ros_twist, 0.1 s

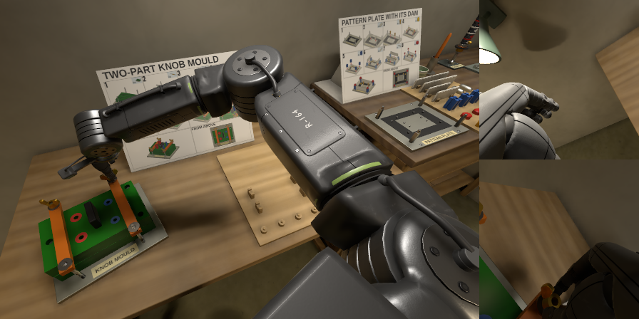R 611 -19 100, -2 -2 -100, 98 19 -2, 5, tips 11 27 104, 13 51 105, 6 38 54, -9 35 48, -18 34 44. L 476 343 345, 0 0 -100, -100 0 0, 81, tips 13 10 103, 18 -89 104, 3 -90 105, -11 -90 102, -24 -88 86. Base. Head -38 46. Camera 117 -49 536, 55 -43 -72, -62 -78 0

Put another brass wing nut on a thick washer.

right_twist: {linear: {x: -0.003, y: 0.001, z: 0.007}, angular: {x: 0.01, y: 0.05, z: -1.42}}
right_gripper: {position: 0.000}
right_thumb: {thumb_x: 0.000, thumb_y: 0.000, thumb_z: 0.000}
right_index: {index_x: 0.000, index_y: 0.000, index_z: 0.000}
right_middle: {middle_x: 0.000, middle_y: 0.000, middle_z: 0.000}
right_ring: {ring_x: 0.000, ring_y: 0.000, ring_z: 0.000}
right_little: {little_x: 0.000, little_y: 0.000, little_z: 0.000}
left_twist: {linear: {x: 0.000, y: 0.000, z: 0.000}, angular: {x: 0.00, y: 0.00, z: 0.00}}
left_gripper: {position: 0.081}
left_thumb: {thumb_x: 0.000, thumb_y: 0.000, thumb_z: 0.000}
left_index: {index_x: 0.000, index_y: 0.000, index_z: 0.000}
left_middle: {middle_x: 0.000, middle_y: 0.000, middle_z: 0.000}
left_ring: {ring_x: 0.000, ring_y: 0.000, ring_z: 0.000}
left_little: {little_x: 0.000, little_y: 0.000, little_z: 0.000}
cmd_vel: {linear: {x: 0.000, y: 0.000}, angular: {z: 0.00}}
head: {pan: 0.00, tilt: 0.00}
